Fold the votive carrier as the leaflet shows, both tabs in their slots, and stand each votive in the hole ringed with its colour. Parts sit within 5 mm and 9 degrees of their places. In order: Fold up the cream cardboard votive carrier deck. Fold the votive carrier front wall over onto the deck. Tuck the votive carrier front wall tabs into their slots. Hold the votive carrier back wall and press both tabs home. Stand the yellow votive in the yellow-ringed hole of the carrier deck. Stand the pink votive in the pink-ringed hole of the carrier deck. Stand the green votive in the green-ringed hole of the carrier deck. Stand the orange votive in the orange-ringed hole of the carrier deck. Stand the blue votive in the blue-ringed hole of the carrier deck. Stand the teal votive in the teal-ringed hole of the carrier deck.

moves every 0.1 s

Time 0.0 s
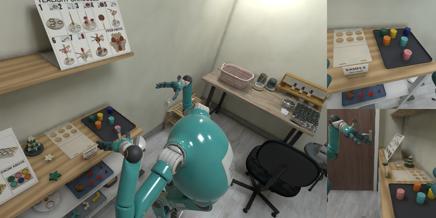C537 R532679540432508427426489567126t500425646i512574647m488574647e591747586 L467687431456549575583492555126t500575645i512426647m488426647e495724351

hold
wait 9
R500498500e505496501 L500498500
R500493500e515488503 L500493500e498494502
R501486500e521480503 L501486500e497489503
R501480500500500501500e520474502 L501480499500500501500e498483503
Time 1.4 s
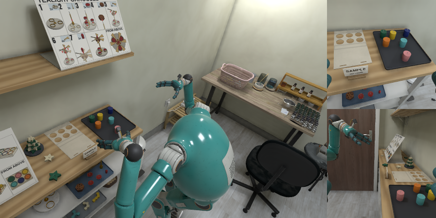C537 R532676540432508427426489567126t500425646i512574647m488574647e596741588 L467683431456549575584492554126t500575645i512426647m488426647e494721351

R501475500e517470503 L501475499e498477502
R500473500e514467504 L501472500e497474501
R500474500e511469502 L500473500501500500500e499475501
R501477499500501501500e509474499 L500477500e501478500
R501481499e508478498 L501481500e502481500
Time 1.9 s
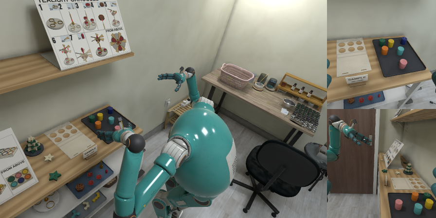C537 R532662540432507427427488567126t500425646i512574647m488574647e603725589 L467669431455548575584493554126t500575645i512426647m488426647e493707352

R501482500e507479497 L501482500e502483500
R500480500501500500500e506477497 L500480499500500501500e503482500
R500478500e507474497 L501478499e504479500
R501478500500500500500e509474496 L501478500e505477499
R501480500e509476495 L501479500e506478499
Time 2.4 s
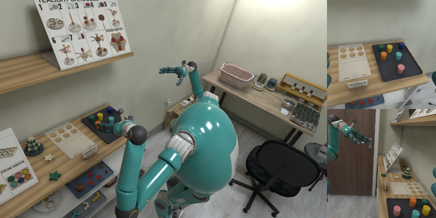C537 R533650540432507427427487567126t500425646i512574647m488574647e607711588 L468657431455548575584493554126t500575645i512426647m488426647e495696352

R500482500e509477494 L500481500e507481499
R499482501e510476494 L499481500e508480498
R499484501e511477493 L499484501e510481497
R498491501499500499500e512481491 L499491501499500499500e513486497
R497499502499501498500e509489494 L498499501499500498500e510492497
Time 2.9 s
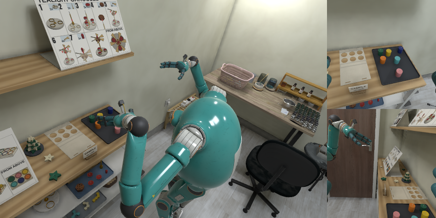C537 R532641540433507426426488566126t500425646i512574647m488574647e613699584 L468648431455548575584493554126t500575645i512426647m488426647e500686351

R497503502500501498500e505496498 L498503501
Re501499502
hold
hold
hold
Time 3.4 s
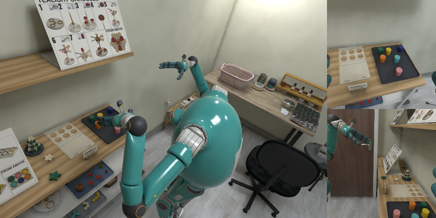C537 R531642541432508427426489567126t500425646i512574647m488574647e614698584 L467649431456549575583492554126t500575645i512426647m488426647e501685350

L500499500 B500501500
R500499500 B501503501
B502506503
B504509504
B505512505
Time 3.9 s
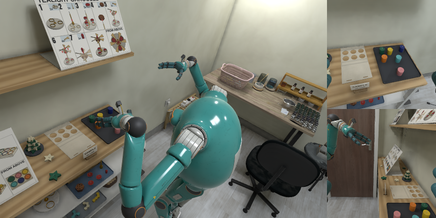C537 R529642539433508426426489566126t500425646i512574647m488574647e611698582 L465649429455549575583492555126t500575645i512426647m488426647e500685348

B506515506
B507518507
B507521508
B508523509
B510525511
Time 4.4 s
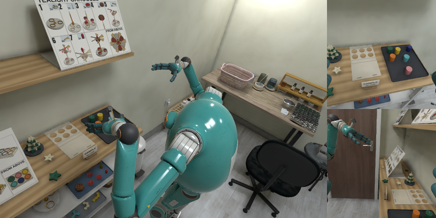C537 R519642529435508424424489564126t500425646i512574647m488574647e599698576 L458649418453549573581492557126t500575645i512426647m488426647e495685338

B511528512
B511530512
B511532512
B512533513
B513535514
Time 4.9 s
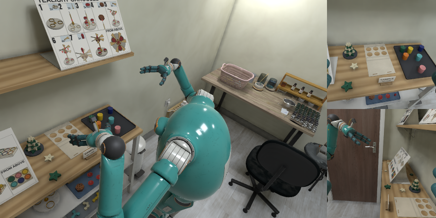C537 R502642514439508421421489560126t500425646i512574647m488574647e581698564 L447649400449549571579492561126t500575645i512426647m488426647e487685322

B513536515
B514537515
B514538516
B514538516
B514539516
